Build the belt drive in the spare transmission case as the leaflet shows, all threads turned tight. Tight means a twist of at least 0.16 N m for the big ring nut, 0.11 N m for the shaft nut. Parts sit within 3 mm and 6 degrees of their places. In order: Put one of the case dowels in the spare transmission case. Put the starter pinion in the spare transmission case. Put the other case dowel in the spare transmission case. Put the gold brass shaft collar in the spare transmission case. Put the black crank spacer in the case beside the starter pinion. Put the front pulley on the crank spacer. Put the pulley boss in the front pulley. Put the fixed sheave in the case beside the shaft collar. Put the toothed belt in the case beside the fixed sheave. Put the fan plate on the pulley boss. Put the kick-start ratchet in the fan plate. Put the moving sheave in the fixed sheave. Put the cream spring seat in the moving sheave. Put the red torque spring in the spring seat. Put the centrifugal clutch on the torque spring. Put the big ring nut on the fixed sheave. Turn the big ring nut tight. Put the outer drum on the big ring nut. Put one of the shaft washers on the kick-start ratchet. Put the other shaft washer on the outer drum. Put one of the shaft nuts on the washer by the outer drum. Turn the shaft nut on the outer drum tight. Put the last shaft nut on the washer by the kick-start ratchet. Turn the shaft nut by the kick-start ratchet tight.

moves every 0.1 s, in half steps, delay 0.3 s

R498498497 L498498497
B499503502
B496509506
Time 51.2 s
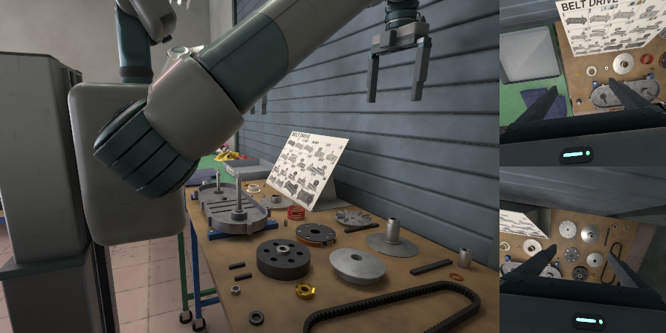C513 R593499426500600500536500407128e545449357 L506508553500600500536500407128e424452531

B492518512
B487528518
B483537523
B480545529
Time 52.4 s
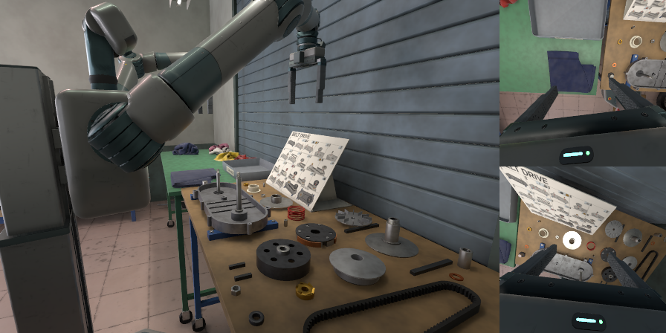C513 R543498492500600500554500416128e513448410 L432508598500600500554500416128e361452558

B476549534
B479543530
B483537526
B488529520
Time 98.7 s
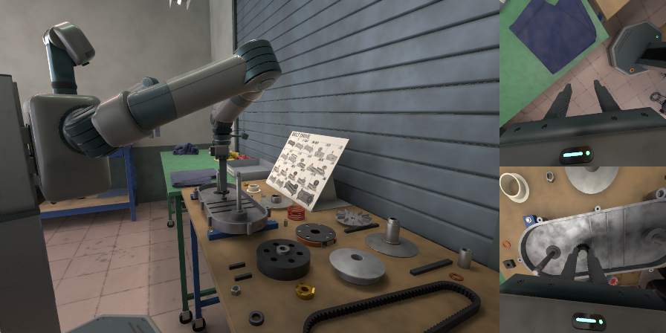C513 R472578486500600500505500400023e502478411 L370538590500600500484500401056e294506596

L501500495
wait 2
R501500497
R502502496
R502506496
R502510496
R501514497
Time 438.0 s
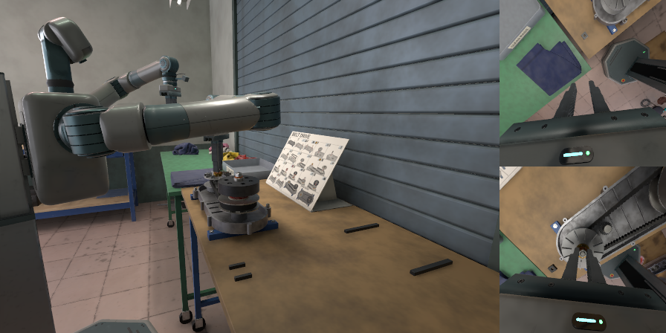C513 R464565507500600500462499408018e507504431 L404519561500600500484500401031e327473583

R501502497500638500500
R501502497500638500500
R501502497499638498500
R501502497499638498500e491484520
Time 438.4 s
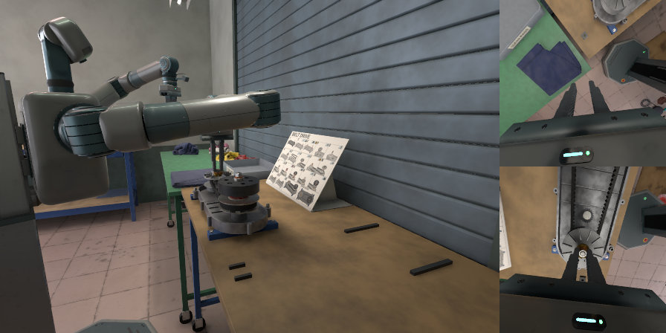C513 R464565507500600500403500474018e506502431 L404519561500600500484500401031e327473583

R501502497499638498500
R501502497499630498500
R501502497500592500500
R501502497500548500500
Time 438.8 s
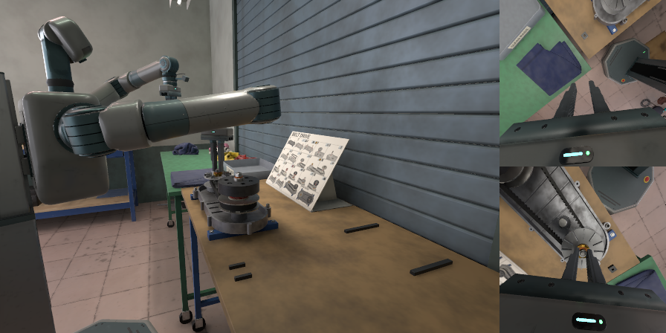C513 R464565507499600500415500553018e506499430 L404519561500600500484500401031e327473583

hold
hold
hold
hold
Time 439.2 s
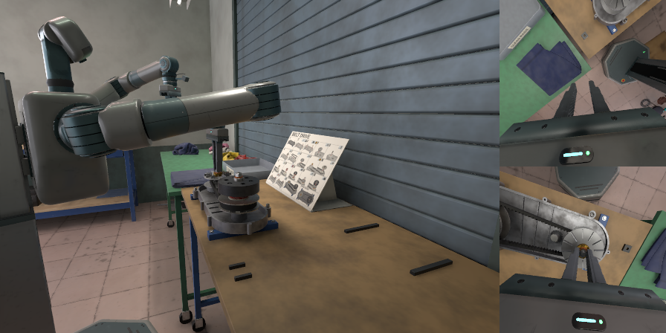C513 R464565507499600500451500587018e506497430 L404519561500600500484500401031e327473583

R501502497499516498500
R501502497499530498500
R501502497500540500500
R501502497500542500500
R501502497500544500500
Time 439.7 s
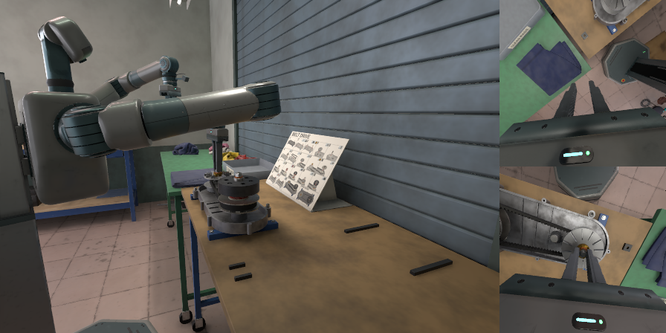C513 R464565507499600500453500588018e506497430 L404519561500600500484500401031e327473583

R501502497500544500500
R501502497500546500500
R501502497500544500500e493494519
R501502497500544500500
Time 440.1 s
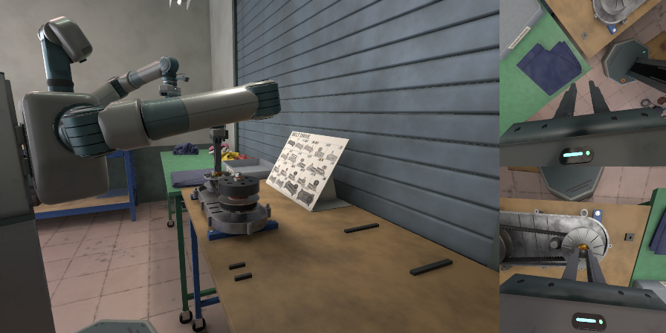C513 R464565507499600500477500597018e506496430 L404519561500600500484500401031e327473583

R501502497499542498500
R501502497500530500500
R501502497500518500500
hold
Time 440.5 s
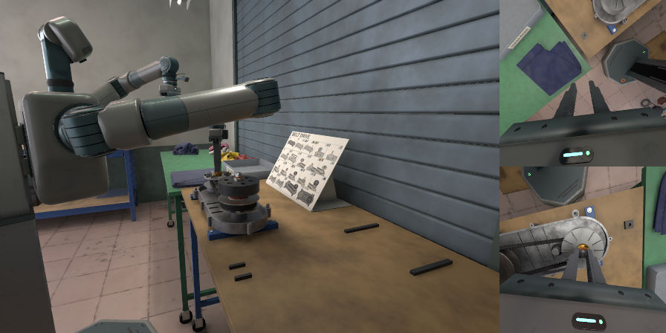C513 R464565507499600500503500600018e505495430 L404519561500600500484500401031e327473583

hold
hold
R501502497500500500510
hold
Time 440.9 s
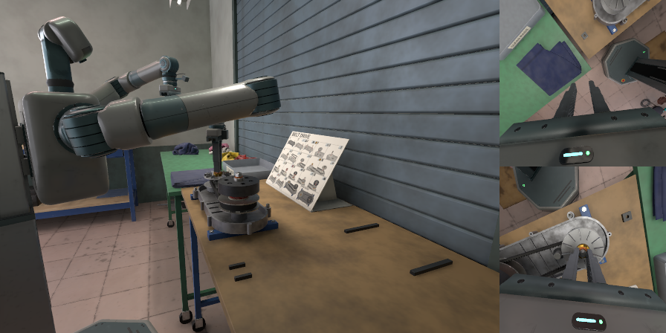C513 R464565507500600500516500599018e505494430 L404519561500600500484500401031e327473583

hold
hold
hold
hold
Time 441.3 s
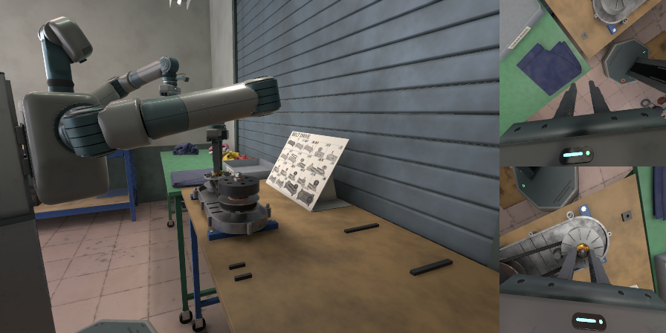C513 R465565507500600500517500599028e505494430 L405519561500600500484500401031e327473583

hold
R498470497
R493442493500498500500
R471416480500488500500
R447408462500476500500
R424410448500464500500
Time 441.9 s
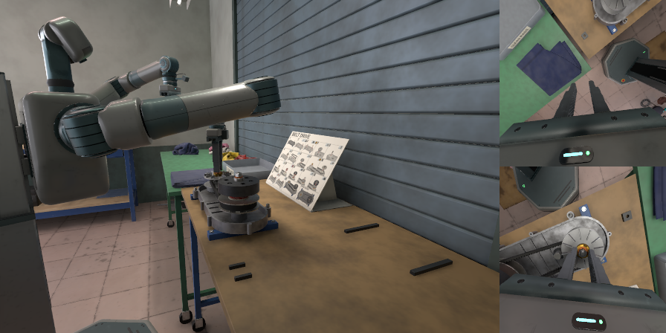C513 R464564507500600500517500599028e505494430 L405519561500600500484500401031e327473583

R411414439500458500500
R405418436500456500500
R402420436500456500500
R401420434498456501500e468442524
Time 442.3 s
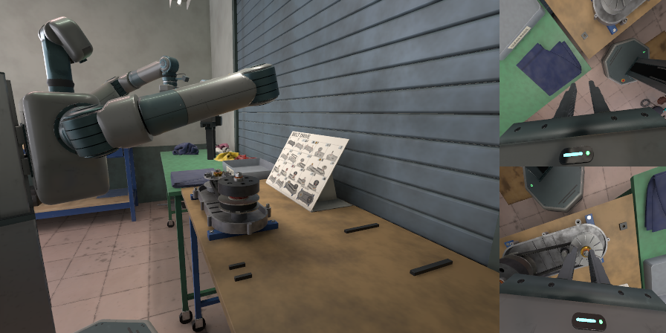C513 R457549502500600500505500600028e503485428 L404519561500600500484500401031e327473583

R401420434498456501500
R402420436498456501500
R409424439498458501500
R424438448499464503500
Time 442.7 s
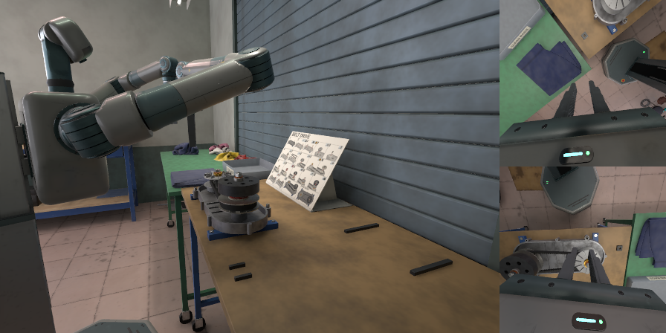C513 R443537493501600501483500598028e499475429 L404519561500600500484500401031e327473583

R442454458499472503500
R463474474
hold
R494496494498498501500
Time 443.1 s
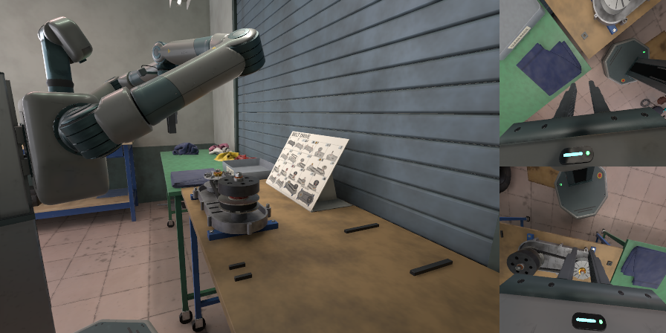C513 R425522482501600501456500590028e493464431 L404519561500600500484500401031e327473583

hold
hold
hold
hold
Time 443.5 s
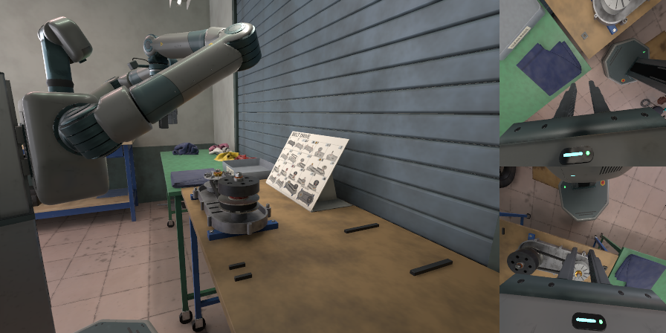C513 R421519479500600500450500587028e491461432 L405519561500600500484500401031e327473583

hold
hold
hold
hold
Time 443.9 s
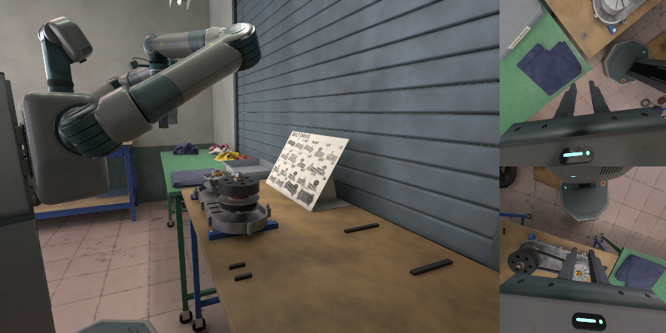C513 R421519479500600500450500586028e491461432 L404519561500600500484500401031e327473583

hold
hold
hold
hold
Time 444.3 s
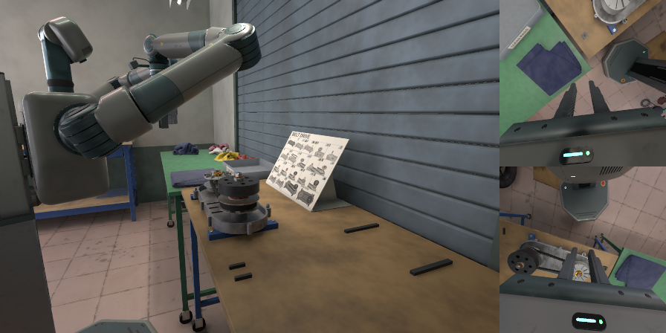C513 R421519480500600500450500586028e491461432 L405519561500600500484500401031e327473583

done
